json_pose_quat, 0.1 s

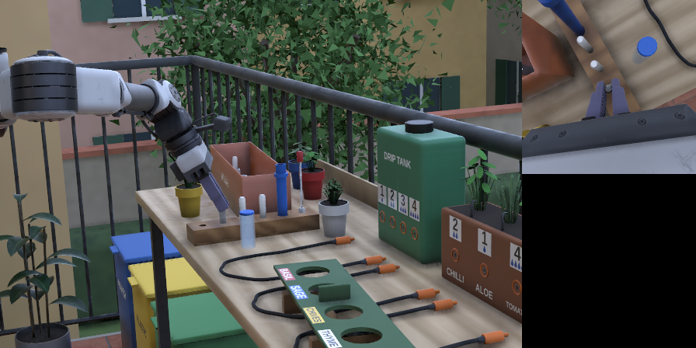R 665 -70 68, 45 -11 -89, -25 -97 -1, 11. Base. Camera 341 -1628 467, 24 95 -21, 96 -26 -5
{"arm": {"position": [0.665, -0.070, 0.068], "rotation": [0.025, 0.963, -0.126, 0.237], "gripper": 0.011}, "base": [0.000, 0.000, 0.000]}

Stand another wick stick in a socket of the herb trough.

{"arm": {"position": [0.667, -0.067, 0.101], "rotation": [0.024, 0.963, -0.124, 0.238], "gripper": 0.009}}
